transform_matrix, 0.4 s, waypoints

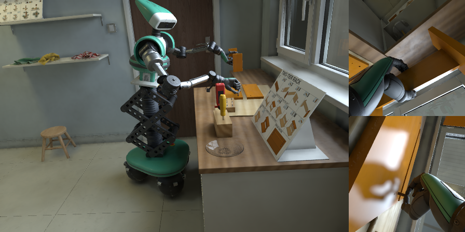R 626 -139 787, 72 -42 -55, 50 86 0, 0, tips 18 36 106, 19 54 108, 7 44 67, -10 41 60, -22 40 55. L 635 338 944, 99 15 1, -1 -1 100, 54, tips 15 -12 125, 24 -81 126, 7 -81 126, -10 -43 56, -22 -42 51. Base. Camera 501 -1820 1291, -18 92 -36, 98 16 -9
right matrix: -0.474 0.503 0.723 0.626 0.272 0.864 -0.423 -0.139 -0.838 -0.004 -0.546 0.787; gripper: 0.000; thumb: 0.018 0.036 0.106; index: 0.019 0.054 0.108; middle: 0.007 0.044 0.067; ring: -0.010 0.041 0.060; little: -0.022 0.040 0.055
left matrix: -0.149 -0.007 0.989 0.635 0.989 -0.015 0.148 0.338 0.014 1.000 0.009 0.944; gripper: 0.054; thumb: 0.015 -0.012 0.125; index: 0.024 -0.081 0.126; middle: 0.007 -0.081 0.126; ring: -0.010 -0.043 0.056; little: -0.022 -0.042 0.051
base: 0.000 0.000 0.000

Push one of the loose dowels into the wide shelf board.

right matrix: -0.473 0.503 0.723 0.626 0.272 0.864 -0.423 -0.140 -0.838 -0.003 -0.546 0.786; thumb: 0.018 0.038 0.105; index: 0.019 0.052 0.107
left matrix: -0.148 -0.004 0.989 0.634 0.989 -0.018 0.148 0.337 0.017 1.000 0.007 0.945; gripper: 0.040; thumb: 0.017 -0.041 0.119; index: 0.023 -0.064 0.122; middle: 0.006 -0.065 0.122; ring: -0.011 -0.042 0.056
